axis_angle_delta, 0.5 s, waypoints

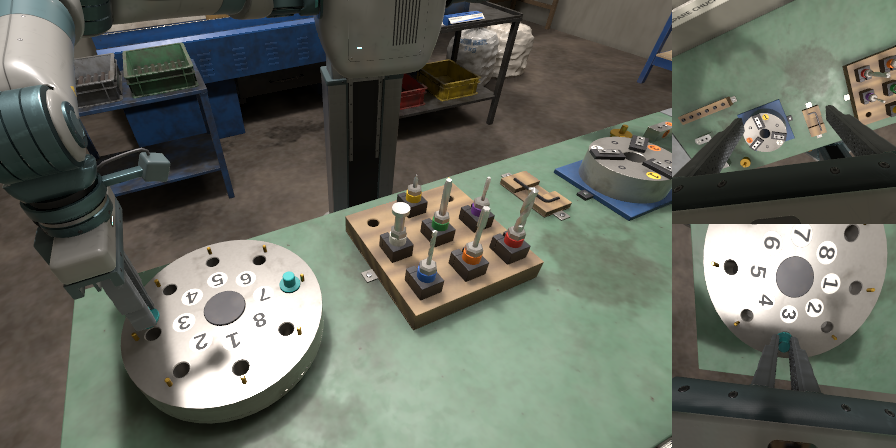R 704 -496 72, 0 0 -100, 97 23 0, 16. L 639 347 315, 0 0 -100, 0 -100 0, 128. Camera 1037 -289 481, -73 12 -67, 19 98 -3

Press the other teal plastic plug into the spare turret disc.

right position: 0.3 -0.3 -0.9; rotation: -0.87 -0.33 0.36 0.4; gripper: 0.0
left position: 0.0 0.0 0.0
